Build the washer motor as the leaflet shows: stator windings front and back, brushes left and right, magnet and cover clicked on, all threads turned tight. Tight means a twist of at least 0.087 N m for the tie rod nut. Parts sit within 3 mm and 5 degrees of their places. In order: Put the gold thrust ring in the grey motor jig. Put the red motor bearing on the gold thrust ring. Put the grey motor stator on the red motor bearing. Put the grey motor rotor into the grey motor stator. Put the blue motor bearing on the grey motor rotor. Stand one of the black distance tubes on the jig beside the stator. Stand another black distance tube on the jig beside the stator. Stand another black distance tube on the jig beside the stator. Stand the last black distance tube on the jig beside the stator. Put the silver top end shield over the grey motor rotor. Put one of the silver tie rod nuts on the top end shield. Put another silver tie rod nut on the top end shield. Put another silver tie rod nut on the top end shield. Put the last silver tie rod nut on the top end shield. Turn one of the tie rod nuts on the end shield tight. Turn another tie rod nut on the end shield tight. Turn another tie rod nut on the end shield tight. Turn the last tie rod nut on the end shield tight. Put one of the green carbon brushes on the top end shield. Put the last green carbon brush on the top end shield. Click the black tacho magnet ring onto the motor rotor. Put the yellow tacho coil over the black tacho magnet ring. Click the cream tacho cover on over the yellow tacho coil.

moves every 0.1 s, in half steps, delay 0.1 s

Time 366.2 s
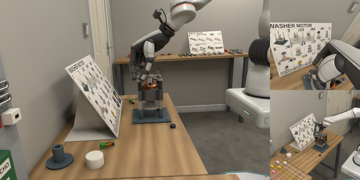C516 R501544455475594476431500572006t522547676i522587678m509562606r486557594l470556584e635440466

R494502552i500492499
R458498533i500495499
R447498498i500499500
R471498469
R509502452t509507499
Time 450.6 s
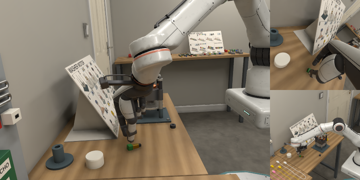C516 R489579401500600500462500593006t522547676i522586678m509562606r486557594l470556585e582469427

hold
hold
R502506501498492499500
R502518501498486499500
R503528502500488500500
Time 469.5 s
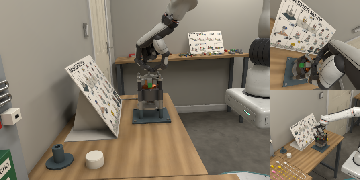C516 R514541462510599514415501552006t525547654i525584656m509564589r486560579l469559572e633440465

R495506526
R501502508
R502500501
hold
hold
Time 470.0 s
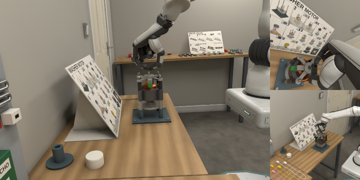C516 R512541470510599514415501552006t525547654i525584656m509564589r486560579l469559572e632440465

hold
hold
R501500498
hold
R502500501
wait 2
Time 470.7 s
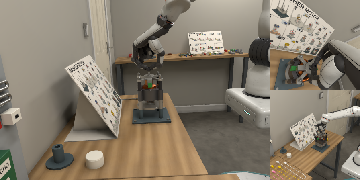C516 R512541469510599514415501552006t525547654i525584656m509564589r486560579l469559572e632440465

R500502503496500495500
R500506503492500491500
R499510502492500494500
R500512500497500498500
R502516501
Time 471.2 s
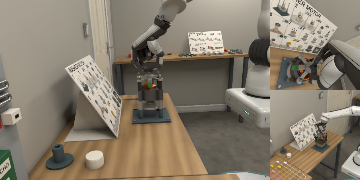C516 R512543469514599510415507552006t525547654i525584656m509564589r486560579l469559572e630440465

R502516501
R502508501
hold
R502500501
hold
Rt501507496i501494498m500500501l500500501
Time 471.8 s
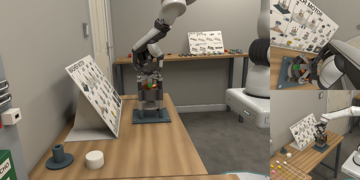C516 R512546469514598510415507552006t525547654i525584656m509564589r486560579l469559572e629440465

R502504501t502512494i502489496r500500501
R502506501t501514494i502487495
R502508501i502486494r500501500l501500500
R502510501
Rt502514494m500500499r499501499
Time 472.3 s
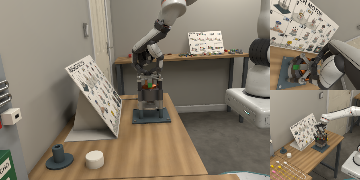C516 R512546469514599510415507552005t525548653i525584656m509564590r486561580l469559573e629440465

hold
R502504501
R502498501
R502494501
R502490501
hold
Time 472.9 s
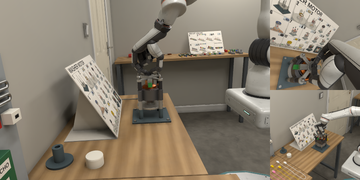C516 R512546469514598510415507552005t525548653i525584657m509564589r485561580l469559573e629440465

hold
R502494501
hold
Rt501510496i502489495
Rt500504498i500496498
Rt500499500i500501500
Rt500499500i500502500
Rt500498500i500502500
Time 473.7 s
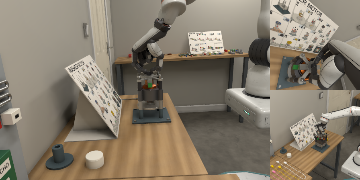C516 R512545469514598510415507552005t525548654i525585658m509564589r485561580l469559573e629440465

Rt500497500i500502500
Rt500494500i499506499m500499503r500499502l500499502
Rt499489500i499511499m500499508r500500505l500500504
Rt498487502i498513499m500499508r500497508l500499505
Rt499491502m500500509r500499504l502496506
